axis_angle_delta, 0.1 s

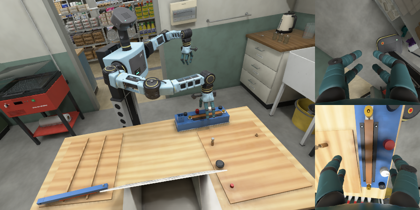R 605 -94 113, 5 -7 -100, -50 86 -9, 112, tips 19 -65 131, 19 63 132, -19 63 132, -19 -63 132. L 364 340 233, 0 0 -100, -26 -97 0, 24, tips 18 20 131, 19 -20 131, -19 -19 131, -19 20 131. Base. Camera 721 -883 770, -40 70 -60, 90 40 -14

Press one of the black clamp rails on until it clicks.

right position: 0.0 0.0 0.1; thumb: 0.0 0.0 0.0; index: 0.0 0.3 -0.1; middle: 0.0 0.3 -0.1; ring: 0.0 -0.3 -0.1
left position: 0.0 0.0 0.0; rotation: 1.00 -0.06 0.02 0.1; gripper: 2.3; index: 0.0 0.0 0.0; middle: 0.0 0.0 0.0; ring: 0.0 -0.1 0.0
base: 0.0 0.0 0.0
